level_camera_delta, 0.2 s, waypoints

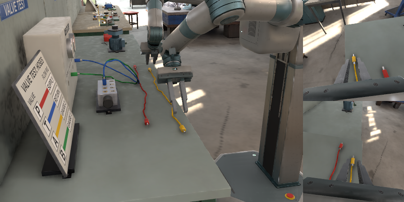R -15 460 1712, -11 71 70, 99 0 16, 28. L 93 459 1043, 11 71 -70, -99 0 -16, 28. Base. Camera 526, -1 38 93, 100 2 0

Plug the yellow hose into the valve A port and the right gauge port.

R499513507 L501512492
